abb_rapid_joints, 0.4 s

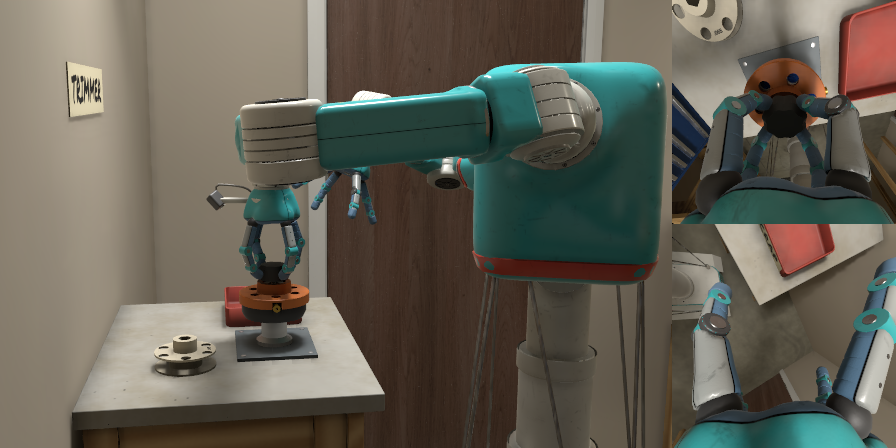R joints 45 49 -30 124 -112 93 -70, 433 -181 167, 29 32 -90, 72 -70 -1, 126, tips 0 -73 123, 96 0 108, 0 73 123, -97 0 108. L joints 73 49 -67 107 -95 91 38, 429 168 123, 0 0 -100, 82 -57 0, 40, tips 0 27 123, 26 0 123, 0 -27 123, -28 0 122. Torso joints 514. Base. Camera 19 1260 388, 27 -95 -16, -96 -27 0
T_ROB_R: MoveAbsJ [45.0,49.0,-30.0,124.0,-111.8,93.5,-70.0], vmax, fine, tool0;
T_ROB_R: g_MoveTo 126.1;
T_ROB_R: Set_thumb [0.0,-72.6,123.4];
T_ROB_R: Set_index [96.5,0.0,108.3];
T_ROB_R: Set_middle [0.0,72.6,123.4];
T_ROB_R: Set_ring [-96.5,0.0,108.3];
T_ROB_L: MoveAbsJ [73.2,48.7,-67.2,107.2,-95.0,90.8,37.6], vmax, fine, tool0;
T_ROB_L: g_MoveTo 40.4;
T_ROB_L: Set_thumb [0.0,26.9,122.9];
T_ROB_L: Set_index [25.8,0.0,122.7];
T_ROB_L: Set_middle [0.0,-27.0,122.9];
T_ROB_L: Set_ring [-28.3,0.0,122.4];
Set_torso [513.6];
Set_base [0.0,0.0,0.0];

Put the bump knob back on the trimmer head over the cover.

T_ROB_R: MoveAbsJ [45.0,49.0,-30.0,124.1,-111.8,93.5,-69.9], vmax, fine, tool0;
T_ROB_R: Set_thumb [0.0,-71.9,123.1];
T_ROB_R: Set_index [95.5,0.0,108.7];
T_ROB_R: Set_middle [0.0,72.5,123.4];
T_ROB_R: Set_ring [-96.6,0.0,108.6];
T_ROB_L: MoveAbsJ [74.0,49.0,-68.5,107.5,-94.2,90.0,-11.5], vmax, fine, tool0;
T_ROB_L: g_MoveTo 26.0;
T_ROB_L: Set_thumb [0.0,7.7,114.8];
T_ROB_L: Set_index [1.6,-2.0,111.7];
T_ROB_L: Set_middle [0.0,0.8,109.8];
T_ROB_L: Set_ring [-3.6,-2.0,111.4];
